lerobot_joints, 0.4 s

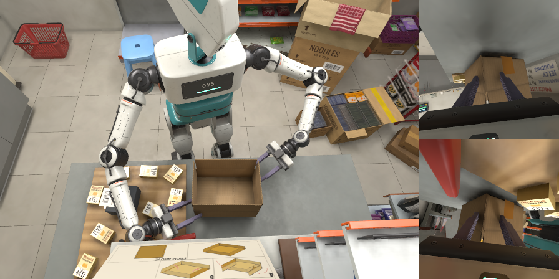R joints 58 37 -61 49 131 -90 75, 515 -166 86, -20 88 -42, -97 -24 -5, 61. L joints 33 65 -56 106 129 -37 99, 448 128 87, 25 -87 -42, 97 25 6, 61. Torso joints 360. Base. Camera 733 -180 1124, -44 14 -89, 29 96 1
{"right_j1.pos": 58.1, "right_j2.pos": 37.3, "right_j3.pos": -61.3, "right_j4.pos": 49.1, "right_j5.pos": 130.6, "right_j6.pos": -90.4, "right_j7.pos": 75.5, "right_grip.pos": 48, "left_j1.pos": 33.3, "left_j2.pos": 64.9, "left_j3.pos": -56.2, "left_j4.pos": 106.0, "left_j5.pos": 128.6, "left_j6.pos": -37.0, "left_j7.pos": 99.5, "left_grip.pos": 48, "t1.pos": 360.4, "forward.pos": 0.0, "left.pos": 0.0, "turn_left.pos": 0.0}

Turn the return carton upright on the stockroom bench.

{"right_j1.pos": 58.0, "right_j2.pos": 34.6, "right_j3.pos": -62.0, "right_j4.pos": 44.7, "right_j5.pos": 129.8, "right_j6.pos": -91.6, "right_j7.pos": 75.0, "right_grip.pos": 47, "left_j1.pos": 32.7, "left_j2.pos": 62.4, "left_j3.pos": -56.9, "left_j4.pos": 102.9, "left_j5.pos": 129.3, "left_j6.pos": -38.8, "left_j7.pos": 99.0, "left_grip.pos": 47, "t1.pos": 360.5, "forward.pos": 0.1, "left.pos": 0.1, "turn_left.pos": 0.0}
